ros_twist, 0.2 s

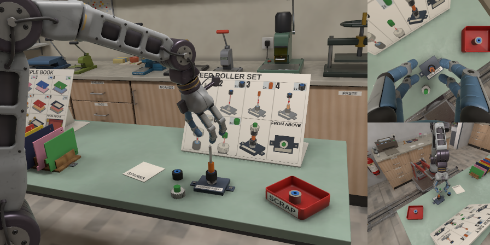R 775 -307 170, 30 -20 -93, -56 -83 0, 43, tips 19 -30 146, 18 30 146, -18 29 147, -18 -29 146. Camera -91 -617 552, 85 38 -35, 38 -92 -8

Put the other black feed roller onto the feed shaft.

twist: {linear: {x: 0.035, y: 0.180, z: -0.028}, angular: {x: -0.01, y: -0.01, z: 0.32}}
gripper: {position: 0.043}
thumb: {thumb_x: 0.000, thumb_y: 0.000, thumb_z: 0.000}
index: {index_x: 0.000, index_y: 0.000, index_z: 0.000}
middle: {middle_x: 0.000, middle_y: 0.000, middle_z: 0.000}
ring: {ring_x: 0.000, ring_y: 0.000, ring_z: 0.000}
